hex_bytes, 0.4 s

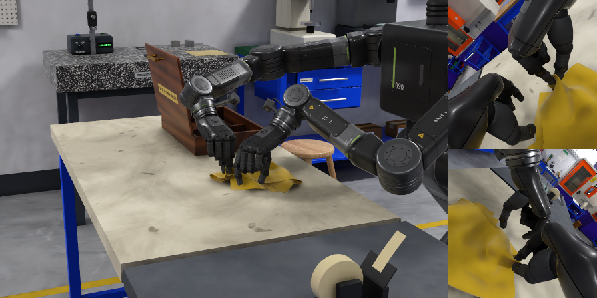R 8 493 1495, 10 98 -18, 45 -21 -87, 0, tips 16 35 125, 19 49 125, 6 45 62, -10 43 56, -22 42 51. L 66 502 1442, -12 99 -7, 85 14 51, 29, tips 15 -16 124, 15 -77 125, 6 -44 75, -10 -40 66, -21 -39 60. Base. Camera 535, 0 28 96, 100 0 0

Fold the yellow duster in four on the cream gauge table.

8048067FE800800800FFF8008008008008008008008008008008008008008008008198228B57FD8007EFB2E800800800800800800800800800800800800800800800800800800
